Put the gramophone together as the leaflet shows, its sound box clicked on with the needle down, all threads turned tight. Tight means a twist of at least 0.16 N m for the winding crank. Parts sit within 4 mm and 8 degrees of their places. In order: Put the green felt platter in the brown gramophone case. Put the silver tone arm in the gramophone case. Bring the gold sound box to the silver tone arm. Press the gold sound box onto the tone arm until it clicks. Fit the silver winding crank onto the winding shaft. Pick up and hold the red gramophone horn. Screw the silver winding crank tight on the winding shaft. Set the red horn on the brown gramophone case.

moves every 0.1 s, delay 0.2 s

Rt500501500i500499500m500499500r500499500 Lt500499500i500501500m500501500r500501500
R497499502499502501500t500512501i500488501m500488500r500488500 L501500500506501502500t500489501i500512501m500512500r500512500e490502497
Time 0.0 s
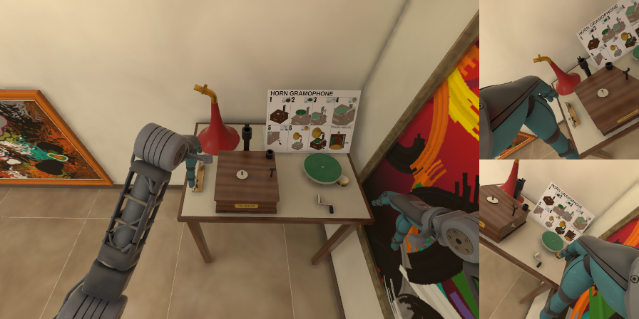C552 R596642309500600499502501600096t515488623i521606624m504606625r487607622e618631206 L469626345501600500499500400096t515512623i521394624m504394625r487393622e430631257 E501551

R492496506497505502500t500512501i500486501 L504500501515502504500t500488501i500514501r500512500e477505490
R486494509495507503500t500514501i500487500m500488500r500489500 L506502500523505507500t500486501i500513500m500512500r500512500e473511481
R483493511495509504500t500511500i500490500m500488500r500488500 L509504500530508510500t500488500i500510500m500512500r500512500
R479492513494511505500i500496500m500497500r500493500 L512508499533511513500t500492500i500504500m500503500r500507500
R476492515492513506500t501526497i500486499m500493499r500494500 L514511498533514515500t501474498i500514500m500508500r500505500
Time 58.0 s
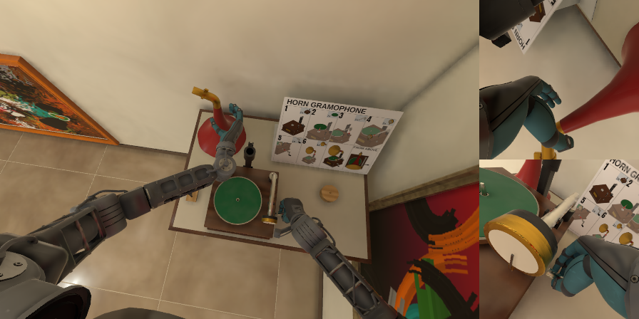C569 R544719279491599488506513599010t516537623i524562625m506561624r490543556e594636189 L489680363449511585415503448066t515494624i521413626m504412625r487413621e419642268 E524569

R496500500
R495499500
R500500500
R500500500
hold
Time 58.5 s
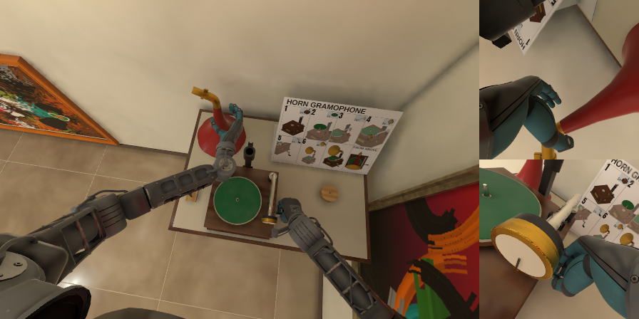C569 R543719279491599488507513599010t515537623i524562625m506561624r490543556e593636189 L489680363449511585415503448066t515494624i521413626m504412625r487413621e419642268 E524569

hold
hold
hold
R502499500
R504499499
R506500499
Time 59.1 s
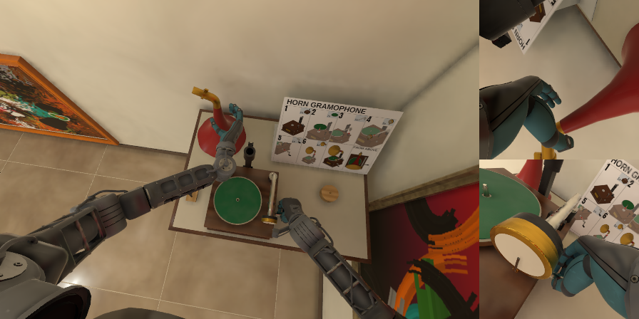C569 R543719279491599488507513599010t515537623i524562625m506561624r490543556e593636189 L489680363449511585415503448066t515494624i521413626m504412625r487413621e419642268 E524569

R506500499
R504500500
R502500500
hold
hold
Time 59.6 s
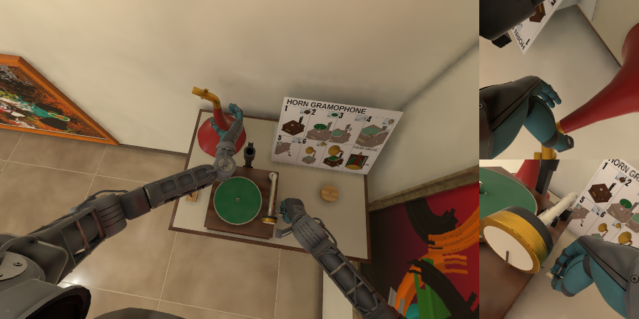C569 R545719279490599488507513599010t516537623i524562625m506561624r490543556e595635188 L489680363449511585415503448066t515494624i521413626m504412625r487413621e419642268 E524569

R499500500
R496499499501500500500
R494499499501501500500
R495500500
R496500501
R496500501
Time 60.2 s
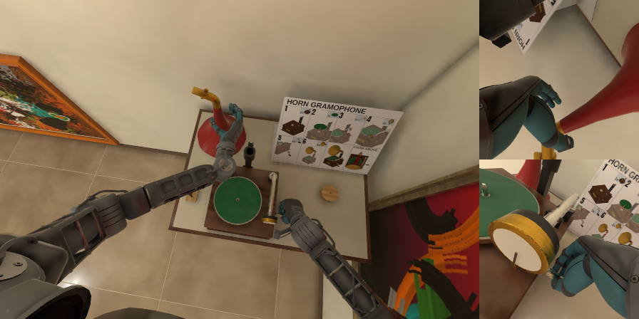C569 R544718278490599489507512599010t516537623i524562625m506561624r490543556e594636188 L489681363449511585415503448066t515494624i521413626m504412625r487413621e419642268 E524569

R496500501t501515495m500488494
R496500501
R496500501
R495500500
R496500500t502517494i499493498m499490495
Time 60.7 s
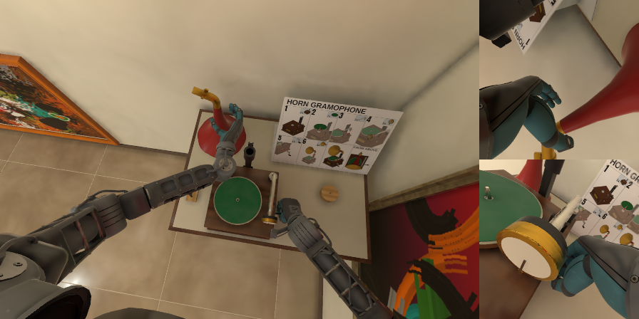C569 R542718279490599489507512599010t516536623i524561625m507560624r490543556e592637188 L489680363449511585415503448066t515494624i521413626m504412625r487413621e419642268 E524569

R496500500
R496501500
R500500500
hold
hold
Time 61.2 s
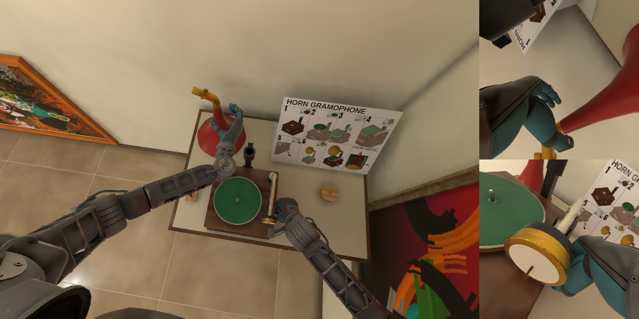C569 R540718279491599489508512599010t515536624i524561625m507560624r490543556e591637189 L489681363449511585415503448066t515494624i521413626m504412625r487413621e419642268 E524569

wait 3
R499501501495500501500
R499502502489500502500
R499502503484500502500
R499502503482500503500
R500502503481500503500
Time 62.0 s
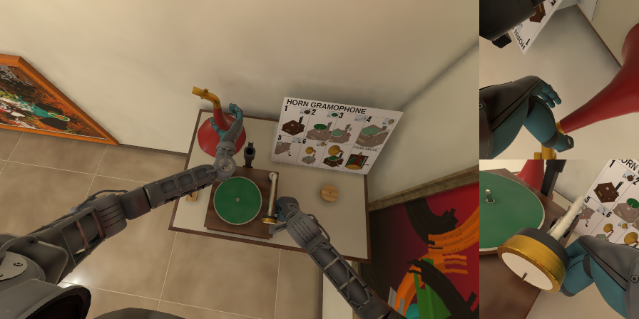C569 R541718279489598481507520598010t516535624i524561625m507560623r490543556e592637192 L489680363449511585415503448066t515494624i521413626m504412625r487413621e419642268 E524569

R500502503481500503500
R499502503482500503500
R500502502483500503500t502519493m499491496
R502501501489500502500
R504501499
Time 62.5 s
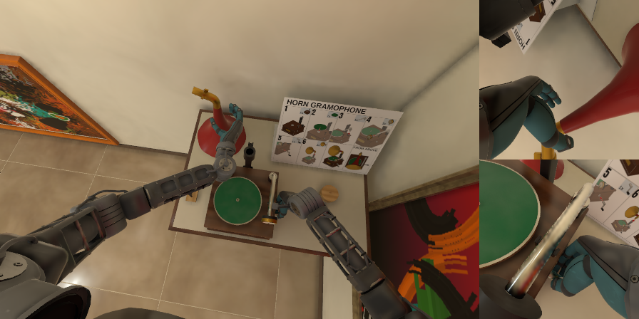C569 R541718280484585450505552585010t516535624i523561625m507560623r490543556e588636207 L489680363449511585415503448066t515494624i521413626m504412625r487413621e419642268 E524569

hold
hold
R501500500500500500500
hold
hold
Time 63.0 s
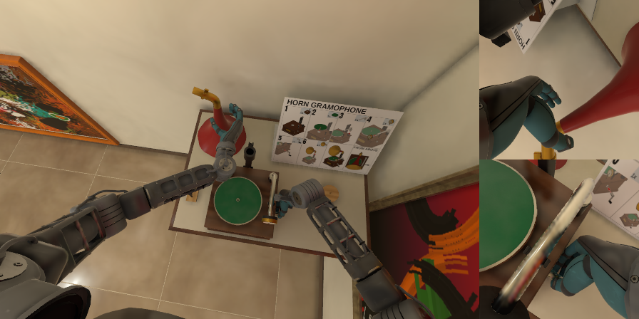C569 R541718280482579442504560580010t516535624i524561625m506560623r490543556e586636211 L489680363449511585415503448066t515494624i521413626m504412625r487413621e419642268 E524569

hold
R501500499t501516494i499494498m499493497
Rt500507498i500498499m500497499
Rt500499500i500501500m500501500
Rt500497500i500503500m500502500
Rt500495500i500504500m500504500
Rt499485500i500513500m500513501r500499504
Rt499487500i500510500m500516501r500498506
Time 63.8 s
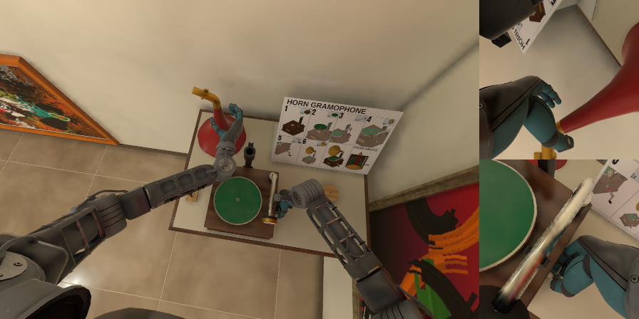C569 R541718280482579442504560580015t516533624i524564625m506562624r490543556e586636211 L489680363449511585415503448066t515494624i521413626m504412625r487413621e419642268 E524569

Ri500506500m500515501r500498507
Rt500497500m499510500r500499505
Ri500500501m499506501r500499504
R500499501m499502501 L500500501
R506491506500501500500m500499500r500500501 L496501510
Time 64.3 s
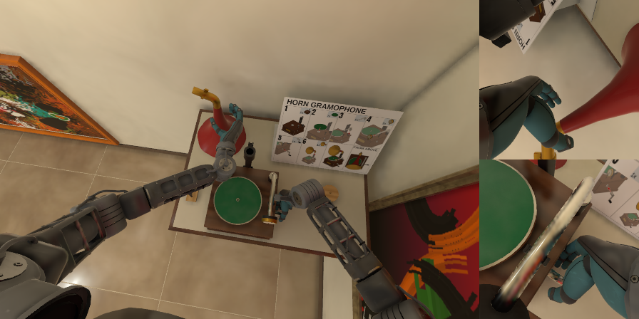C569 R541718280483579442504560580044t515519624i524574625m506581625r490540564e586636211 L489680363449511585415503448066t515494624i521413626m504412625r487413621e419642268 E524569

R515481512500503501500m500498500 L491502521501499499500
R534482507501511506500m500496500 L487502527
R555490495502520511500m498496500 L486503527500500499500
R565497487502527512500m495495499 L487504526
R566498486502530512500m490490498 L489504526
